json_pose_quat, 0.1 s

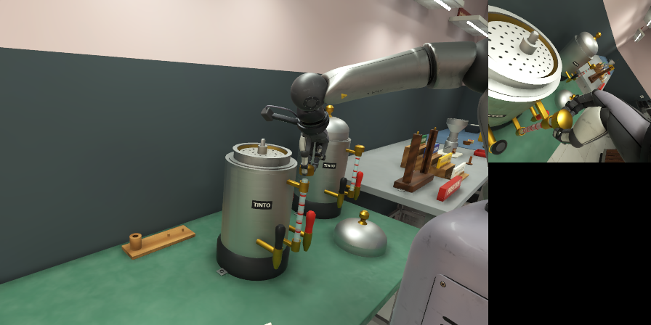R 474 -158 316, 0 0 -100, 45 -89 0, 26, tips 12 18 104, 21 57 106, 5 56 105, -8 36 47. Base. Camera -14 345 525, 80 -53 -29, -53 -84 7
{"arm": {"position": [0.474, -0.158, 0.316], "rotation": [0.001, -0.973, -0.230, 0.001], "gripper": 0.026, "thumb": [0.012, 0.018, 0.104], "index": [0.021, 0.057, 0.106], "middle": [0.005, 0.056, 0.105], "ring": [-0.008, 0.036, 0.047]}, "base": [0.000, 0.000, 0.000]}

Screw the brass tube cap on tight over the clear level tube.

{"arm": {"position": [0.476, -0.158, 0.316], "rotation": [0.001, -0.973, -0.230, 0.000], "gripper": 0.012, "thumb": [0.013, 0.028, 0.102], "index": [0.020, 0.050, 0.105], "middle": [0.005, 0.054, 0.104]}}
